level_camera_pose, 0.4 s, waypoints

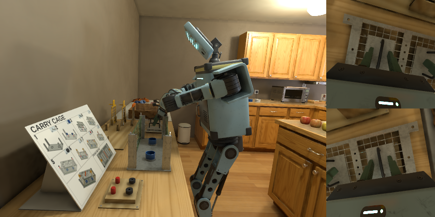R -54 362 1510, -49 87 -1, -1 0 100, 40. L -53 362 1341, -49 87 -1, 0 0 100, 40. Base. Camera 1270, 1 17 98, 100 -5 0
R487591628451587499499500600040 L487590585451587499500500600040 B500500500

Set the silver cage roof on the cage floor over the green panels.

R487591628451587499499500600003 L487590585451587500500500600003
